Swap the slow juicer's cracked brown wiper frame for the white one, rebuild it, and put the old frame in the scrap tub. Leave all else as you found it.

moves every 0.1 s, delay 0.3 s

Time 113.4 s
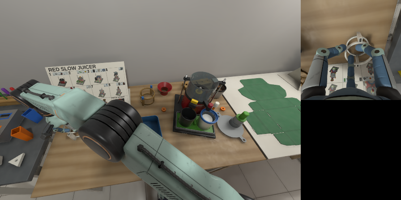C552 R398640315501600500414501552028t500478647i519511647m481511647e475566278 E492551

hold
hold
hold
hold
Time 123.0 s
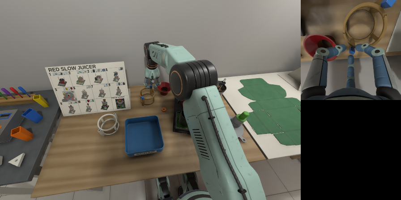C552 R500644394500600500412500547028t500478646i519511646m481511646e526560314 E492551

hold
Rt500505500i496498500m504498500
Rt500505500i496498500m504498500
Rt500505500i496498500m504498500
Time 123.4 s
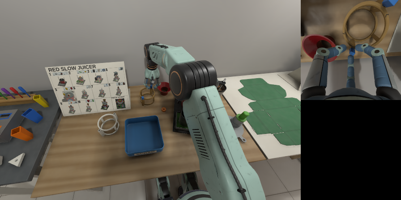C552 R500644395500600500412500547024t500480647i518510647m482510646e525560314 E492551

Rt500505500i496498500m504498500
Rt500504500i496497500m504497500
Rt500501500i499499500m501499500
Rt500502498i496498497m504497497
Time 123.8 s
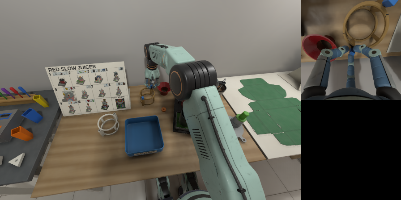C552 R500644395500600500412500547013t500486647i513508647m487508647e525560314 E492551

Rt500505497i492496495m508496495
Rt500507496i489495494m510495494
Ri490495495
hold
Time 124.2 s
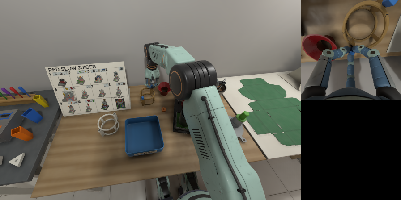C552 R500644395500600500412500547008t500489646i512506646m489506646e526560314 E492551

Ri491496495
hold
hold
Rt500505498
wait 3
R500499500
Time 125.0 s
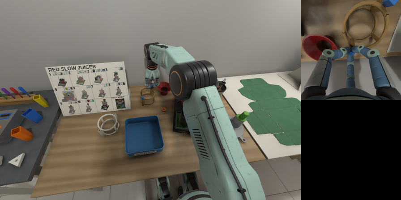C552 R500644395500600500412500547006t500491645i511505645m489505645e526560314 E492551

hold
R500499500
hold
R500499500
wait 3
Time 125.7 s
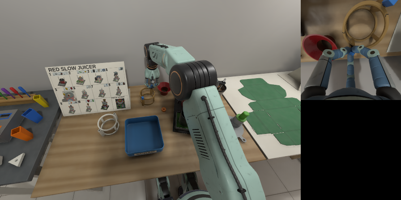C552 R500644395500600500412500547006t500491645i511505645m489505645e526560314 E492551

R500499500
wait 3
R500499500
hold
hold
R500499500
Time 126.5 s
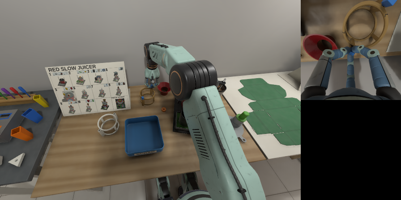C552 R500644395500600500412500547006t500491645i511505645m489505645e526560314 E492551

hold
Rt500505497i490497495m510497495
hold
R500499500
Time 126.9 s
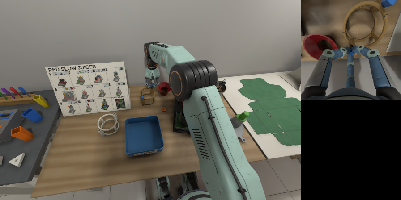C552 R500643395500600500412500547006t500491645i511505645m489505645e526560314 E492551

hold
hold
hold
R500499500
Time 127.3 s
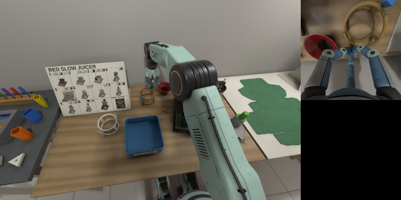C552 R500643395500600500412500547006t500491645i510506645m489506645e526560314 E492551

hold
hold
hold
R500499500
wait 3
